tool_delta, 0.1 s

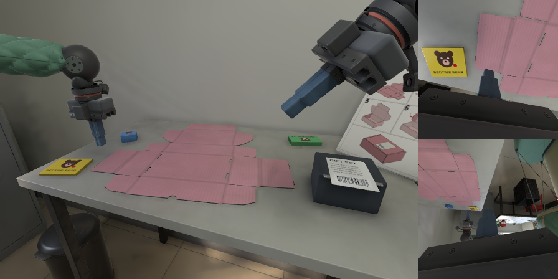R 120 85 315, -69 72 13, -1 17 -99, 0. L -317 235 570, 2 100 0, 96 -2 -27, 0. Base. Camera 321, -1 39 92, 100 3 0

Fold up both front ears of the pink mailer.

R484483497512477540501 L452525524499500493500 B500500500
